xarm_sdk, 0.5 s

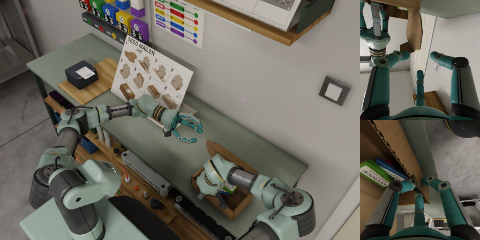R 476 20 44, 13 25 -96, -62 78 12, 0, tips 0 -6 145, 7 6 145, -6 1 145. L 591 164 170, 24 -96 -13, 75 27 -60, 50, tips 0 33 147, 29 -17 147, -28 -16 147. Base. Camera -70 -348 1106, 51 46 -72, 67 -74 0
right.set_servo_cartesian([475.7, 19.5, 44.5, 172.7, 14.8, -143.4])
right.set_gripper_position(0)
right.move_thumb(0.0, -6.2, 145.3)
right.move_index(6.7, 5.6, 145.5)
right.move_middle(-6.1, 1.2, 145.3)
left.set_servo_cartesian([590.6, 163.8, 170.0, -102.2, 51.9, -175.4])
left.set_gripper_position(298)
left.move_thumb(0.0, 32.7, 146.8)
left.move_index(28.9, -16.7, 147.0)
left.move_middle(-28.3, -16.1, 146.5)
base.move(0.0, 0.0, 0.0)

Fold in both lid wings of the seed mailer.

right.set_servo_cartesian([475.7, 19.4, 44.7, 172.7, 14.9, -143.4])
right.set_gripper_position(240)
right.move_thumb(0.0, 21.0, 124.9)
right.move_index(-25.4, -16.1, 113.5)
right.move_middle(28.2, -16.2, 111.8)
left.set_servo_cartesian([598.0, 172.5, 141.9, -103.6, 30.0, -172.5])
left.set_gripper_position(299)
left.move_thumb(0.0, 32.3, 146.8)
left.move_index(28.9, -16.8, 147.0)
left.move_middle(-28.5, -16.2, 146.5)
